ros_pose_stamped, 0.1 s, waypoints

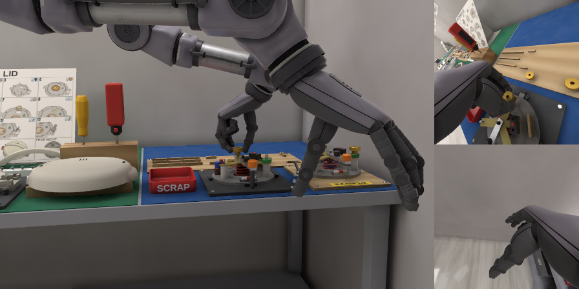R 623 -8 113, 0 0 -100, 100 0 0, 96, tips 15 -12 123, 26 105 124, 5 106 125, -16 106 122, -40 102 103. L 351 505 63, 1 0 -100, 99 -17 0, 19, tips 16 -28 124, 22 -62 126, 5 -62 125, -12 -43 56, -28 -40 51. Base. Camera 626 -523 253, -30 94 -17, 95 30 -1
right_pose: {position: {x: 0.6227, y: -0.0077, z: 0.1132}, orientation: {x: 0.707, y: 0.707, z: 0.001, w: 0.000}}
right_gripper: {position: 0.0960}
right_thumb: {thumb_x: 0.0150, thumb_y: -0.0120, thumb_z: 0.1231}
right_index: {index_x: 0.0259, index_y: 0.1054, index_z: 0.1244}
right_middle: {middle_x: 0.0050, middle_y: 0.1063, middle_z: 0.1253}
right_ring: {ring_x: -0.0161, ring_y: 0.1062, ring_z: 0.1217}
right_little: {little_x: -0.0397, little_y: 0.1020, little_z: 0.1032}
left_pose: {position: {x: 0.3511, y: 0.5052, z: 0.0629}, orientation: {x: 0.764, y: 0.645, z: 0.004, w: 0.000}}
left_gripper: {position: 0.0188}
left_thumb: {thumb_x: 0.0161, thumb_y: -0.0281, thumb_z: 0.1238}
left_index: {index_x: 0.0218, index_y: -0.0620, index_z: 0.1259}
left_middle: {middle_x: 0.0050, middle_y: -0.0618, middle_z: 0.1249}
left_ring: {ring_x: -0.0117, ring_y: -0.0426, ring_z: 0.0559}
left_little: {little_x: -0.0276, little_y: -0.0395, little_z: 0.0513}
base: {forward: 0.0000, left: 0.0000, turn_left: 0.000}

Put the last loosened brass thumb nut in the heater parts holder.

right_pose: {position: {x: 0.6224, y: -0.0083, z: 0.1130}, orientation: {x: 0.707, y: 0.707, z: 0.000, w: 0.000}}
left_pose: {position: {x: 0.3510, y: 0.5043, z: 0.0650}, orientation: {x: 0.730, y: 0.683, z: 0.000, w: 0.002}}
left_gripper: {position: 0.0039}
left_thumb: {thumb_x: 0.0151, thumb_y: -0.0391, thumb_z: 0.1218}
left_index: {index_x: 0.0209, index_y: -0.0539, index_z: 0.1235}
left_middle: {middle_x: 0.0050, middle_y: -0.0566, middle_z: 0.1227}
left_ring: {ring_x: -0.0116, ring_y: -0.0426, ring_z: 0.0558}
left_little: {little_x: -0.0276, little_y: -0.0405, little_z: 0.0503}
base: {forward: 0.0003, left: 0.0003, turn_left: -0.001}
